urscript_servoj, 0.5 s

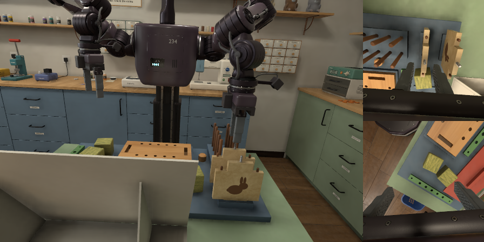R joints 146 42 -134 118 -71 34 -153, 425 -214 250, 0 1 -100, 78 63 0, 110. L joints 119 24 -133 69 -70 35 42, 604 236 187, 0 0 -100, 100 -1 0, 34. Torso joints 724. Base. Camera 1146 89 409, -94 0 -33, -2 100 5
servoj([2.5567, 0.7385, -2.3360, 2.0626, -1.2317, 0.5876, -2.6719]) # right
rq_move(0) # right
servoj([2.0730, 0.4102, -2.3277, 1.2129, -1.2195, 0.6144, 0.7313]) # left
rq_move(176) # left
set_torso([0.724])
set_base([0.000, 0.000, 0.0000])

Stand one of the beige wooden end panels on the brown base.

servoj([2.4839, 0.8200, -2.4501, 1.9350, -1.2347, 0.4791, -2.6495]) # right
servoj([2.0747, 0.4128, -2.3270, 1.2165, -1.2190, 0.6126, 0.7322]) # left
set_base([0.000, 0.000, 0.0001])
